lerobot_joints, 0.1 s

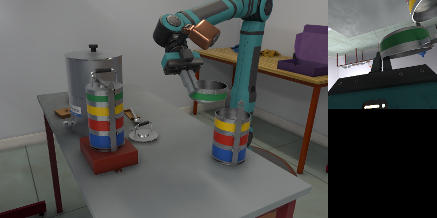R joints -6 -9 112 51 66 -87, 599 214 254, 21 74 -65, -97 26 -1, 6. Camera 1166 758 481, -61 -72 -34, -77 64 2
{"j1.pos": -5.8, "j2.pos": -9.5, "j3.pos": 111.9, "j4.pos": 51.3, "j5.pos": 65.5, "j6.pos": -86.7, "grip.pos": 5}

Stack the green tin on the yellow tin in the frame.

{"j1.pos": -7.8, "j2.pos": -14.7, "j3.pos": 114.8, "j4.pos": 50.9, "j5.pos": 69.3, "j6.pos": -86.0, "grip.pos": 0}
